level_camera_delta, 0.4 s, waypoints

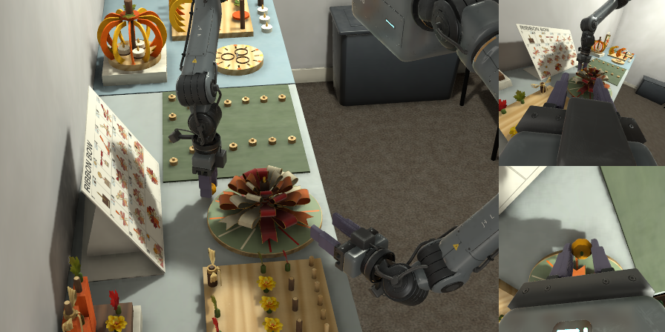R -124 1222 1538, -1 100 0, 25 0 97, 36. L 137 1034 1168, -62 1 78, 78 1 62, 49. Base. Camera 1255, -1 60 80, 100 2 0

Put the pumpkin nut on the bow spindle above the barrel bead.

R512450493500453500497 L500500500500500500500 B500500500
